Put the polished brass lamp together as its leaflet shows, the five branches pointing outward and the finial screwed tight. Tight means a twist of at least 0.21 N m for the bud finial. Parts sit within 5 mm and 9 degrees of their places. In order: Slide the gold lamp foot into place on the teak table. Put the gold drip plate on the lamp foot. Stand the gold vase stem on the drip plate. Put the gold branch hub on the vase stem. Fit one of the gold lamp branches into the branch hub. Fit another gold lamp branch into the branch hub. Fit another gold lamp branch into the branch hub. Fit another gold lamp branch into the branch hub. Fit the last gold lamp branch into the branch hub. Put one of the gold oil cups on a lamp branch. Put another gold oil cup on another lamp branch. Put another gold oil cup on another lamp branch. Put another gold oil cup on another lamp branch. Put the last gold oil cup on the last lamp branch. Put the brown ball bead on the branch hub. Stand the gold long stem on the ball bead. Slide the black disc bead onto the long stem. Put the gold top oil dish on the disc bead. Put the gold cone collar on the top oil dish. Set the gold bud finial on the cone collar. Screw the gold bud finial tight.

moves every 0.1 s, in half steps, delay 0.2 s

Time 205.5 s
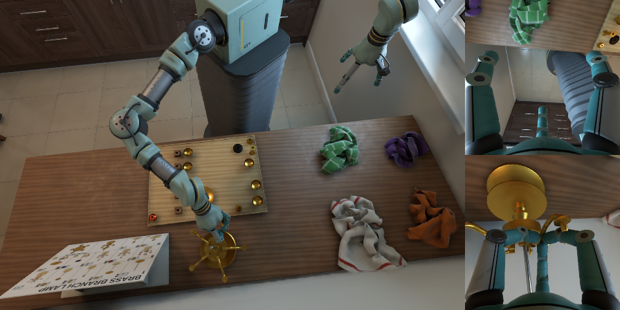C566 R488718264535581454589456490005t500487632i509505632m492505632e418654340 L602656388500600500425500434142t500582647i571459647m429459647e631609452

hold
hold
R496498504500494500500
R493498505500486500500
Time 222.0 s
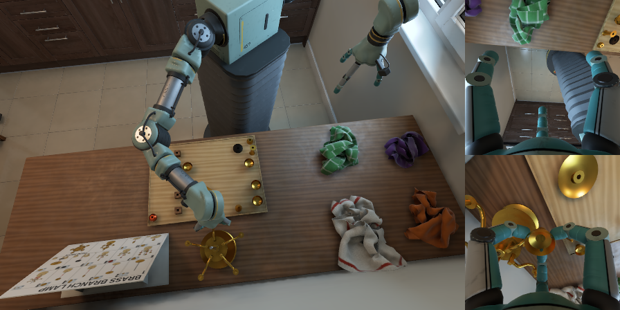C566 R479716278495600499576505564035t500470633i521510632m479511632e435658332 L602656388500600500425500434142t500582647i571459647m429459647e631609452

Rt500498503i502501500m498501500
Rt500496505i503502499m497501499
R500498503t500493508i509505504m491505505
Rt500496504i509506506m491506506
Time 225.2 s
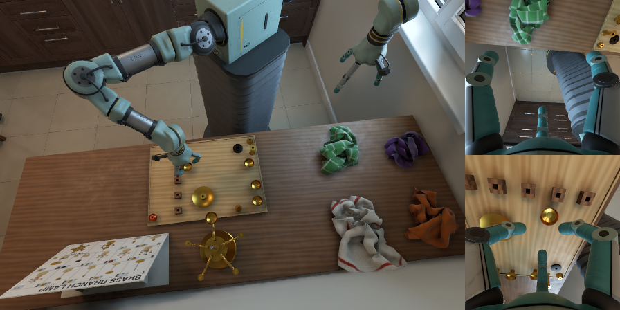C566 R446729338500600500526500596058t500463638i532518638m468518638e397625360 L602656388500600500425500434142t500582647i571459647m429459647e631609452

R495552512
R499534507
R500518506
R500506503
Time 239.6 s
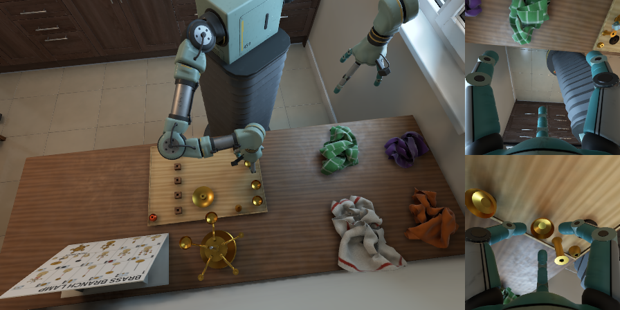C566 R517740344500600500483500599057t500464638i532518639m468518638e447677335 L602656388500600500425500434142t500582647i571459647m429459647e631609452

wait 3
R500498500
hold
R501498499
hold
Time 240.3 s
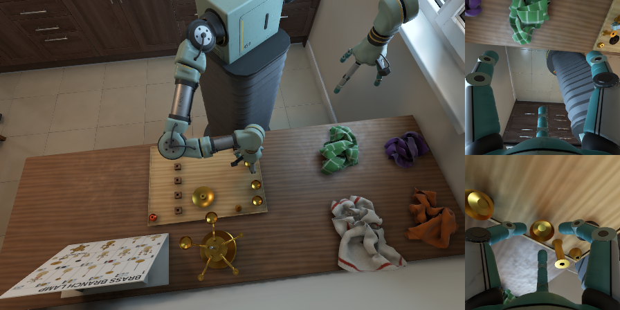C566 R517741344500600500483500599057t500464638i532518639m468518638e447677335 L603656388500600500425500434142t500582647i571459647m429459647e631609452

hold
hold
hold
Re507484490
Re510468482
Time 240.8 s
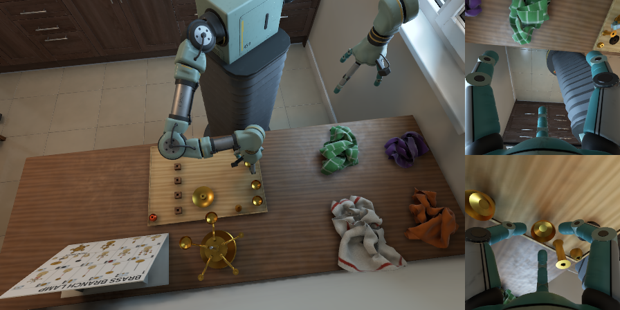C566 R517741344500600500483500599057t500464638i532518639m468518638e447677335 L603656388500600500425500434142t500582647i571459647m429459647e631609452

Re513454477
Re516448474
Re517446475
Re520444475
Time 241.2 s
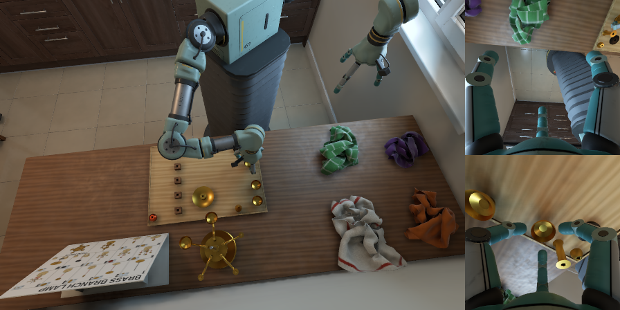C566 R517741344500600500483500599057t500464638i532518639m468518638e448671332 L602656388500600500425500434142t500582647i571459647m429459647e631608452

Re523446478
Re524446479
Re526446480
Re530446482
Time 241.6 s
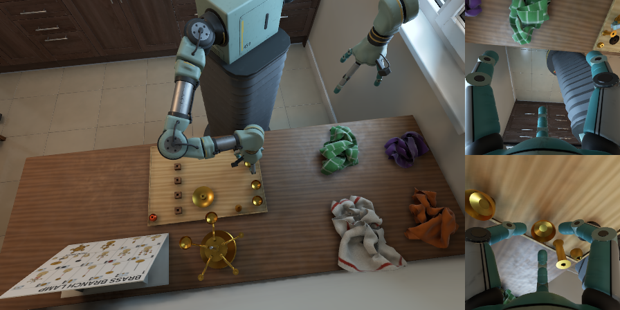C566 R517741344500600500483500599057t500464638i532518639m468518638e451662328 L603656388500600500425500434142t500582647i571459647m429459647e631609452

Re532446483
Re533446484
Re535446486
hold
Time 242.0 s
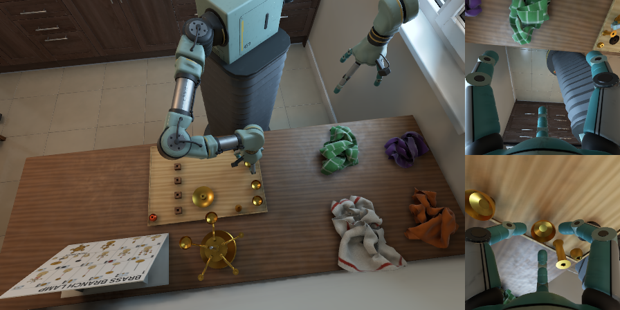C566 R517741344500600500483500599057t500464638i532518639m468518638e455653326 L602656388500600500425500434142t500582647i571459647m429459647e631609452

hold
hold
hold
hold
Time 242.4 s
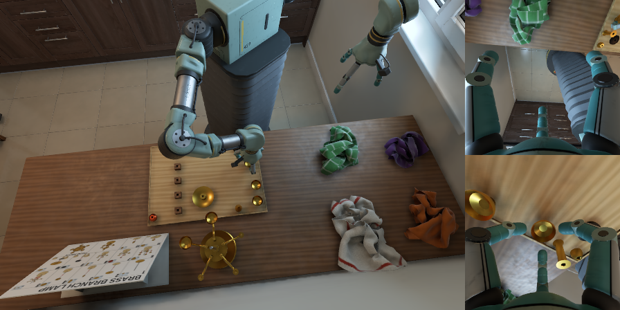C566 R517741344500600500483500599057t500464638i532518639m468518638e458648325 L603656388500600500425500434142t500582647i571459647m429459647e631609452

R497506503
R497516503500498500500
R497528503
R497534503
R497532503
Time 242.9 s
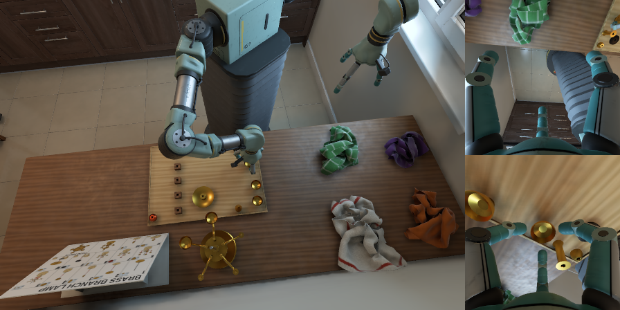C566 R516743344500600500483500598057t500464638i532518639m468518638e458650325 L602656388500600500425500434142t500582647i571459647m429459647e631609452

R499526504
R500514503
R500506503
hold
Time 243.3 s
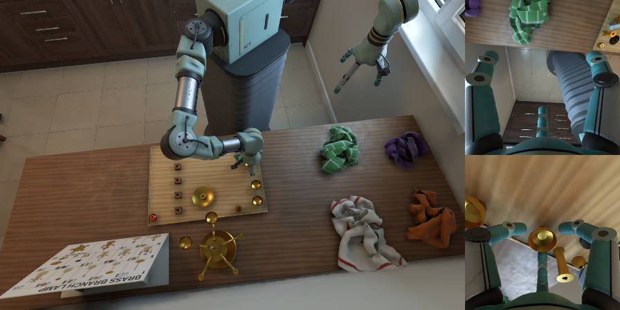C566 R516748344500600500482500598057t500464638i532518639m468518638e459653325 L603656388500600500425500434142t500582647i571459647m429459647e631609452

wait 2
Rt500504496i496498494m504498494
Rt500505494
Ri496498495m504498495
Ri496498499m504498499
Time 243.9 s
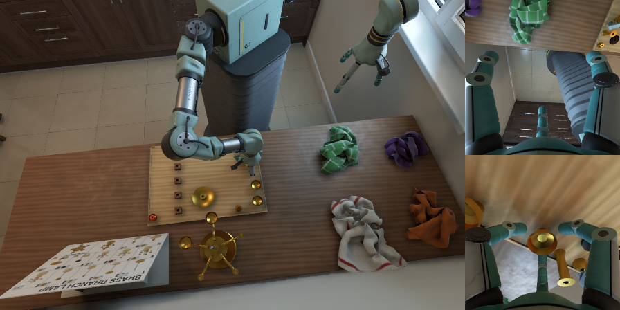C566 R516749344500600500482500598052t500466636i529517636m471517635e459653325 L603656388500600500425500434142t500582647i571459647m429459647e631609452

Ri496498500m504497500
Rt500501500i496497500m504497500
Rt500502500i495497500m504497500
Rt500503500i495497500m505498500
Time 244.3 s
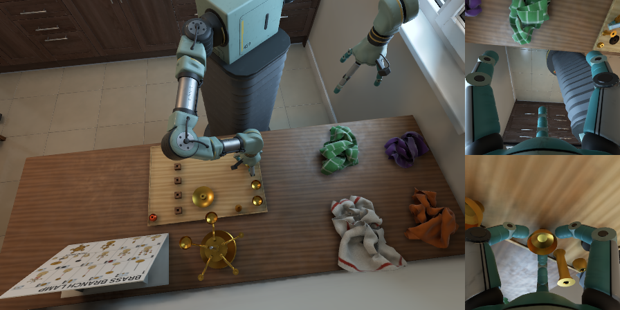C566 R516749344500600500482500598043t500469633i525515633m475514633e459653325 L603656388500600500425500434142t500582647i571459647m429459647e631609452

Rt500503500i495497500m505498500
Rt500499500i498499499m502499499
Rt500501499i496498497m504497497
Rt500502499i494497496m505496496
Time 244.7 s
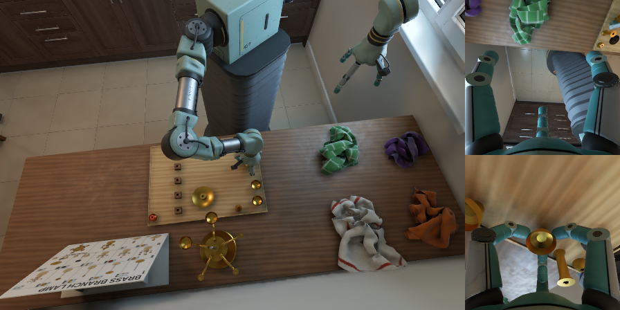C566 R516749344500600500482500598037t500471633i521512634m478513634e459653325 L603656388500600500425500434142t500582647i571459647m429459647e631609452

Ri495497497m505497497
Rt500503499
hold
Ri496498498
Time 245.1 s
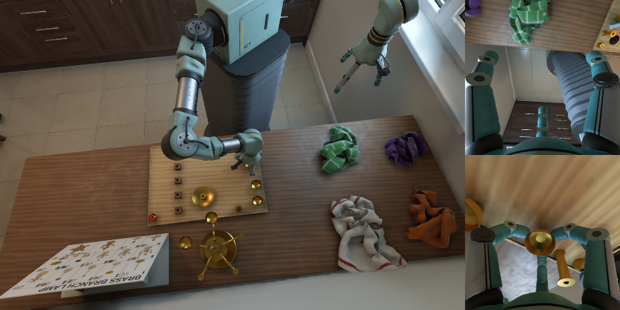C566 R516749344500600500482500598036t500470633i520511632m479511632e459653325 L603656388500600500425500434142t500582647i571459647m429459647e631609452

hold
hold
R500484503
R500468503m504498498
R500450503
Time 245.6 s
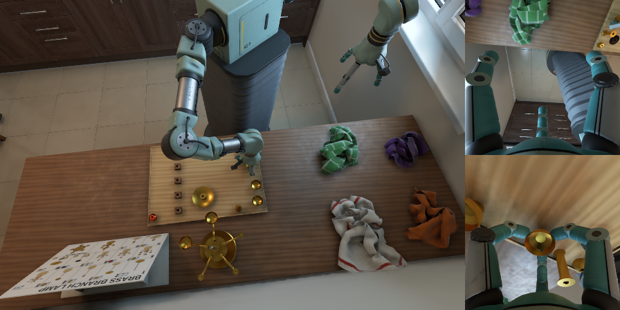C566 R516749344500600500482500598036t500470633i520511632m479511632e459653325 L603656388500600500425500434142t500582647i571459647m429459647e631609452

R499438501
R499420501e493452496
R497404494499502501500e487440496
R496392472499508501500e474432498
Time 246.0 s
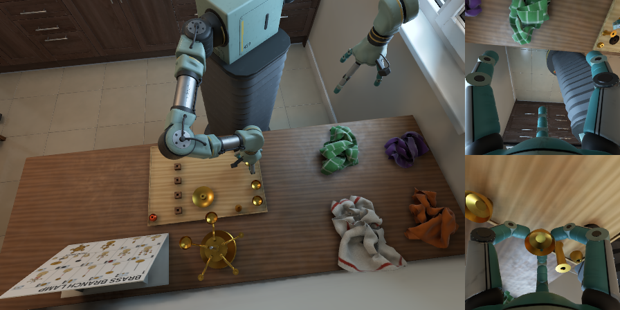C566 R516740344500600500482500598036t500470633i520511632m479511632e457648325 L602656388500600500425500434142t500582647i571459647m429459647e631609452

R492388444500514500500e463434502
R489396414500522500500
R485408392500526500500
R483418379500530500500
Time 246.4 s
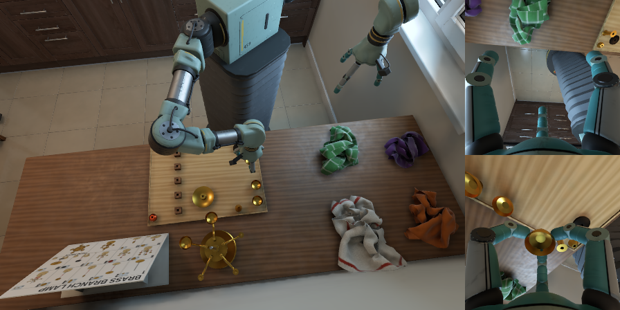C566 R515723336500600500488500599036t500470633i520511632m479511632e451637325 L603656388500600500425500434142t500582647i571459647m429459647e631608452

R481422372500530500500
R482426371500532500500
R484430369500532500500
R483440366499532501500
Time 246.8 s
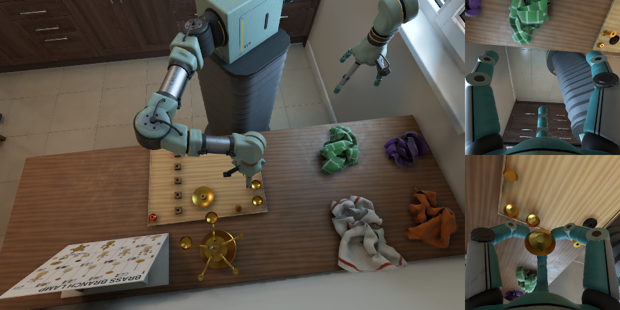C566 R513711316500600500505500600036t500470633i520511632m479511632e445631327 L602656388500600500425500434142t500582647i571459647m429459647e631608452

R482448362499532501500t500503498i497498499m504497498
R482460359499532501500
R480472358500532500500
R480484361499530499500
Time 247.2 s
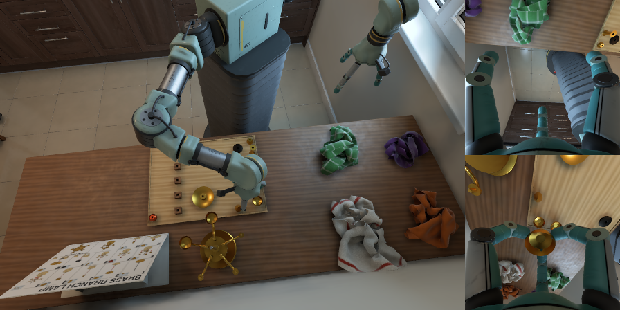C566 R510702293500600500523500597036t500470632i521511632m479511632e449628326 L602656388500600500425500434142t500582647i571459647m429459647e631608452

R481494369497528500500
R485506389497524500500
R487518416497518500500
R493528448497512500500
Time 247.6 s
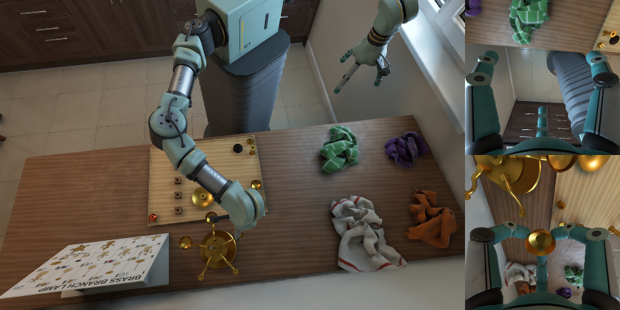C566 R507701271500600501538499592036t500470632i521511632m479511632e461630324 L602656388500600500425500434142t500582647i571459647m429459647e631608452

R494528473
R497520492
hold
hold
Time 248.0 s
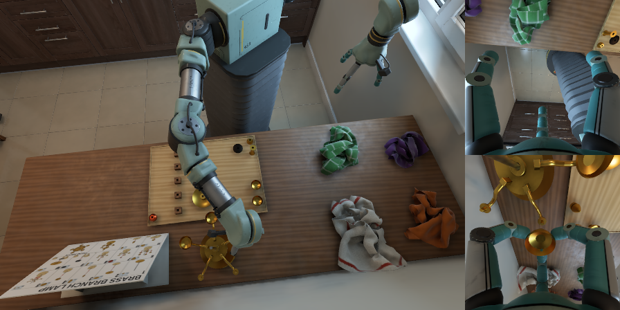C566 R506706263500600500543500590036t500470632i521511632m479511632e468635323 L603656388500600500425500434142t500582647i571459647m429459647e631608452

hold
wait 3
R499496507
hold
hold
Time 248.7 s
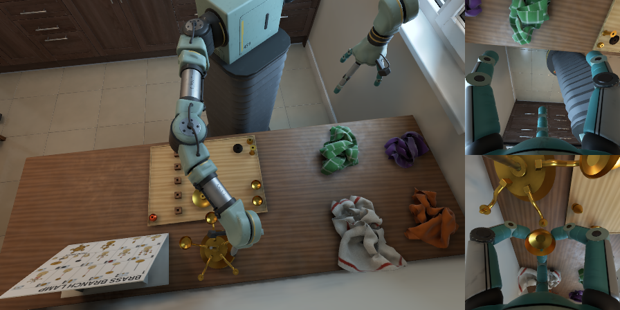C566 R506706263500600500543500590036t500470632i521511632m479511632e468635323 L603656388500600500425500434142t500582647i571459647m429459647e631608452

hold
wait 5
R500506508499500504500
R501516511496500507500
R502524513496500510500
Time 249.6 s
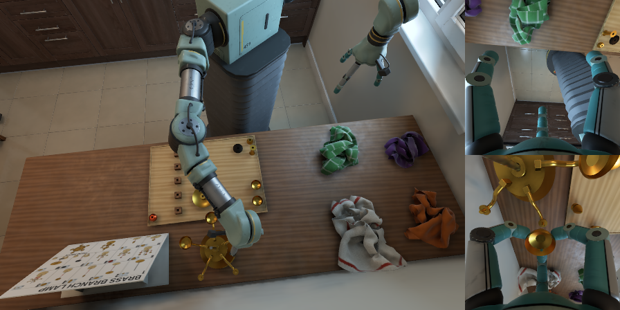C566 R506706263500600500543500590036t500470632i521511632m479511632e468635323 L602656388500600500425500434142t500582647i571459647m429459647e631608452

R501526511
R500524508
R499520507
R499516504
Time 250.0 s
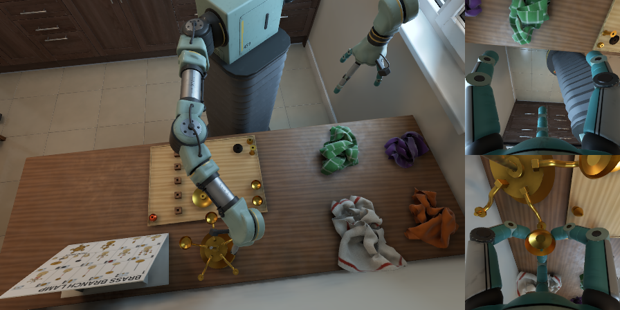C566 R506711264496600498543503590036t500470632i521511632m479511632e469637323 L602656388500600500425500434142t500582647i571459647m429459647e631608452

R497514506
R499512504
R500510506
R500506506
